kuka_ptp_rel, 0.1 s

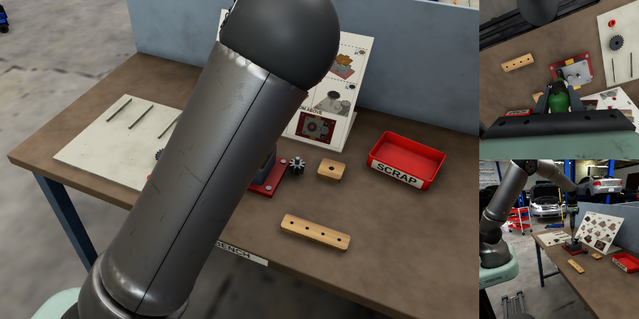R joints 36 35 56 95 -31 67 41, 561 29 245, 0 0 -100, 24 97 0, 33. Torso joints 588. Camera -47 -217 741, 64 31 -70, 43 -90 -1

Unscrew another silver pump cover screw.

PTP_REL {A1 1.06, A2 1.33, A3 2.30, A4 -0.09, A5 -1.74, A6 1.01, A7 -10.79}
GRIP(0.0)
